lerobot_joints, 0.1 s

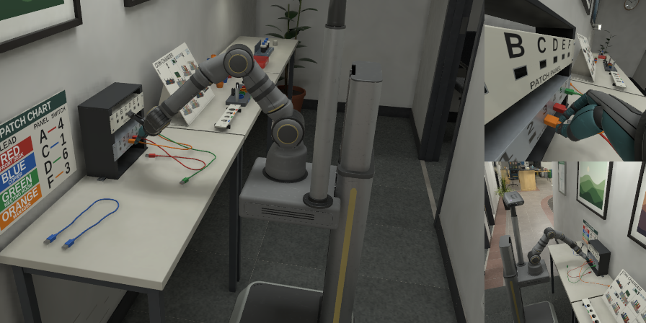R joints -6 30 5 103 102 -47 -8, 590 -28 100, 64 0 -77, 0 -100 0, 0, tips 11 33 104, 13 47 105, 6 38 54. Torso joints 493. Base. Camera -102 1437 797, 19 -88 -44, -98 -22 2
{"j1.pos": -6.5, "j2.pos": 30.1, "j3.pos": 5.3, "j4.pos": 103.3, "j5.pos": 102.5, "j6.pos": -47.1, "j7.pos": -8.4, "grip.pos": 0, "thumb_x.pos": 10.7, "thumb_y.pos": 32.7, "thumb_z.pos": 104.0, "index_x.pos": 13.4, "index_y.pos": 47.4, "index_z.pos": 105.3, "middle_x.pos": 5.7, "middle_y.pos": 37.9, "middle_z.pos": 53.6, "t1.pos": 493.1, "forward.pos": 0.0, "left.pos": 0.0, "turn_left.pos": 0.0}

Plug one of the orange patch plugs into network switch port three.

{"j1.pos": -6.7, "j2.pos": 27.2, "j3.pos": 5.0, "j4.pos": 108.1, "j5.pos": 100.5, "j6.pos": -45.7, "j7.pos": -5.7, "grip.pos": 9, "thumb_x.pos": 12.7, "thumb_y.pos": 22.7, "thumb_z.pos": 104.0, "index_x.pos": 12.4, "index_y.pos": 55.4, "index_z.pos": 105.3, "middle_x.pos": 5.7, "middle_y.pos": 36.9, "middle_z.pos": 58.6, "t1.pos": 493.0, "forward.pos": 0.2, "left.pos": 0.0, "turn_left.pos": 0.0}
